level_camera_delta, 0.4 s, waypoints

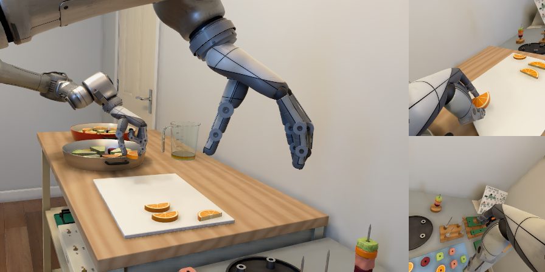R 76 112 505, 0 100 0, 96 0 -27, 104, tips 9 -10 133, 25 112 135, 7 113 135, -11 113 131. L -207 278 1126, 5 96 -26, -98 0 -19, 15, tips 15 -29 134, 16 -72 135, 7 -48 68, -11 -46 61. Base. Camera 385, 1 19 98, 100 -7 0

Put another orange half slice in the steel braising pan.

R500500500500500500500 L418500623500509501485t500489498i502510497m500500500r500501501 B500500500
